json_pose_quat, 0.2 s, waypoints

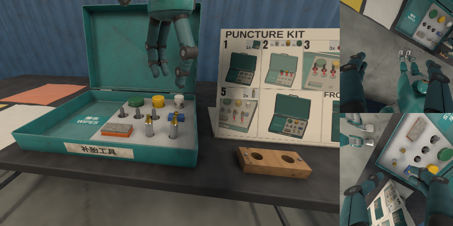R 461 -108 185, 5 -1 -100, 97 23 5, 55, tips 0 -37 145, 12 36 146, -12 35 146. L 474 233 484, 0 0 -100, 0 -100 0, 126, tips 0 75 145, 12 -74 147, -12 -74 147. Base. Head -17 29. Camera 195 -27 249, 84 -26 -48, -30 -96 0
{"right": {"position": [0.461, -0.108, 0.185], "rotation": [0.023, 0.620, 0.784, 0.011], "gripper": 0.055, "thumb": [0.000, -0.037, 0.145], "index": [0.012, 0.036, 0.146], "middle": [-0.012, 0.035, 0.146]}, "left": {"position": [0.474, 0.233, 0.484], "rotation": [0.001, 1.000, 0.001, 0.000], "gripper": 0.126, "thumb": [0.000, 0.075, 0.145], "index": [0.012, -0.074, 0.147], "middle": [-0.012, -0.074, 0.147]}, "base": [0.000, 0.000, 0.000], "head": [-0.301, 0.499]}

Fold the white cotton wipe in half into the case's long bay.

{"right": {"position": [0.463, -0.107, 0.194], "rotation": [0.021, 0.568, 0.823, 0.010], "gripper": 0.056, "middle": [-0.012, 0.036, 0.146]}}
